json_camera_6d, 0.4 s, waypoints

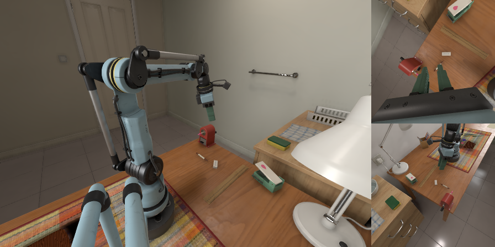R 119 -33 685, 27 83 48, -8 52 -85, 24. Camera 502, 0 -91 -42
{"arm": {"position": [0.119, -0.033, 0.685], "rotation": [0.959, -0.197, -0.206, -0.076, 0.517, -0.852], "gripper": 0.024}}

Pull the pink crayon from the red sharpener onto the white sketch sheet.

{"arm": {"position": [0.087, -0.005, 0.787], "rotation": [0.882, -0.430, 0.193, 0.389, 0.432, -0.814], "gripper": 0.024}}
